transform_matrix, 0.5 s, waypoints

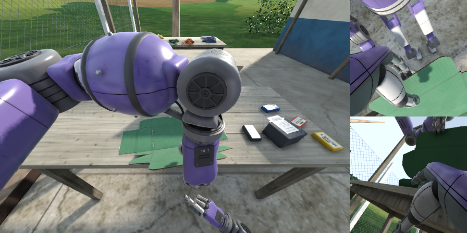R 291 -59 682, 49 82 -30, 16 26 95, 72, tips 15 -12 123, 15 106 123, 6 44 74, -10 40 66. L 321 -28 999, 49 7 -87, 86 13 50, 39, tips 15 -19 125, 21 -74 126, 4 -74 126, -12 -75 122. Base. Head 0 43. Camera 179 0 1288, 73 0 -68, 0 -100 0
right matrix: -0.860 0.155 0.487 0.291 0.511 0.261 0.819 -0.059 0.000 0.953 -0.304 0.682; gripper: 0.072; thumb: 0.015 -0.012 0.123; index: 0.015 0.106 0.123; middle: 0.006 0.044 0.074; ring: -0.010 0.040 0.066
left matrix: -0.151 0.856 0.494 0.321 0.988 0.133 0.072 -0.028 -0.004 0.499 -0.866 0.999; gripper: 0.039; thumb: 0.015 -0.019 0.125; index: 0.021 -0.074 0.126; middle: 0.004 -0.074 0.126; ring: -0.012 -0.075 0.122
base: 0.000 0.000 0.000
head: -0.001 0.751

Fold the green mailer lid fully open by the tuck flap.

right gripper: 0.073; index: 0.015 0.106 0.124; middle: 0.006 0.044 0.075
left matrix: -0.152 0.856 0.494 0.321 0.988 0.133 0.072 -0.028 -0.004 0.500 -0.866 0.999; gripper: 0.021; thumb: 0.015 -0.029 0.125; index: 0.021 -0.064 0.126; middle: 0.004 -0.064 0.126; ring: -0.012 -0.066 0.122
